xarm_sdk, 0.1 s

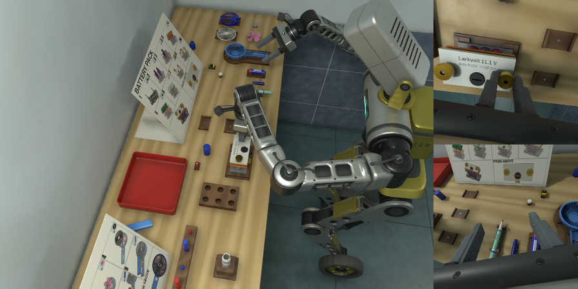R 458 -300 171, 76 31 -57, 38 -93 0, 72. L 486 55 107, -1 0 -100, -9 -100 0, 23. Base. Camera 428 860 1224, 10 -55 -83, -99 -17 -1
right.set_servo_cartesian([458.2, -300.0, 171.2, 179.9, -55.0, 22.2])
right.set_gripper_position(555)
left.set_servo_cartesian([486.1, 55.4, 107.5, -179.9, 0.3, -5.1])
left.set_gripper_position(181)
base.move(0.0, 0.0, 0.0)

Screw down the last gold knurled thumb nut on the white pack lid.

right.set_servo_cartesian([458.0, -299.7, 171.3, 179.9, -55.0, 22.2])
left.set_servo_cartesian([486.1, 55.4, 107.5, -180.4, 0.2, -32.9])
left.set_gripper_position(108)
base.move(-0.1, 0.0, 0.0)
